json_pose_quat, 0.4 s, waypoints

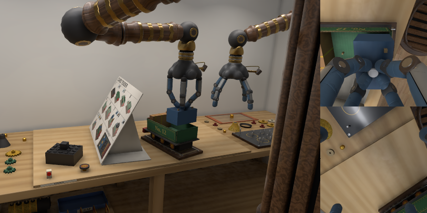R 568 -202 198, 0 0 -100, -24 97 0, 195, tips 0 -107 179, 107 0 179, 0 107 179, -107 0 179. L 504 88 213, 0 0 -100, -51 -86 0, 14, tips 0 17 178, 17 0 179, 0 -17 179, -16 1 179. Base. Camera -449 611 479, 88 -39 -25, -40 -92 5
{"right": {"position": [0.568, -0.202, 0.198], "rotation": [0.001, -0.122, 0.992, -0.002], "gripper": 0.195, "thumb": [0.000, -0.107, 0.179], "index": [0.107, 0.000, 0.179], "middle": [0.000, 0.107, 0.179], "ring": [-0.107, 0.000, 0.179]}, "left": {"position": [0.504, 0.088, 0.213], "rotation": [0.001, -0.964, 0.266, 0.000], "gripper": 0.014, "thumb": [0.000, 0.017, 0.178], "index": [0.017, 0.000, 0.179], "middle": [0.000, -0.017, 0.179], "ring": [-0.016, 0.001, 0.179]}, "base": [0.000, 0.000, 0.000]}

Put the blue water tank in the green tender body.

{"right": {"position": [0.567, -0.201, 0.198], "rotation": [0.004, -0.122, 0.992, 0.000], "thumb": [0.000, -0.108, 0.178]}, "left": {"position": [0.504, 0.089, 0.210], "rotation": [0.000, -0.964, 0.266, -0.001], "gripper": 0.000, "thumb": [0.000, 0.006, 0.172], "index": [-0.002, -0.002, 0.169], "middle": [0.000, 0.001, 0.168], "ring": [0.003, 0.000, 0.168]}}
